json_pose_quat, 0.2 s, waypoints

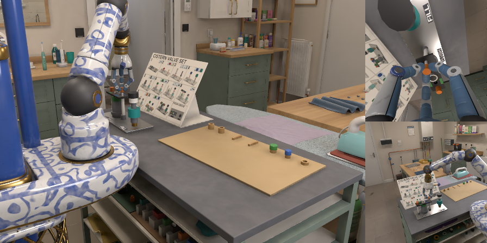R 382 431 156, -1 3 -100, -62 78 3, 10, tips 0 -11 145, 11 7 145, -13 7 146. Base. Camera -250 -947 503, 54 78 -32, 82 -57 0
{"arm": {"position": [0.382, 0.431, 0.156], "rotation": [0.000, -0.328, 0.945, 0.017], "gripper": 0.010, "thumb": [0.000, -0.011, 0.145], "index": [0.011, 0.007, 0.145], "middle": [-0.013, 0.007, 0.146]}, "base": [0.000, 0.000, 0.000]}

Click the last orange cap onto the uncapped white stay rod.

{"arm": {"position": [0.383, 0.430, 0.151], "rotation": [0.000, -0.327, 0.945, 0.021], "thumb": [-0.001, 0.007, 0.134], "index": [-0.015, -0.005, 0.126], "middle": [0.014, -0.008, 0.125]}}
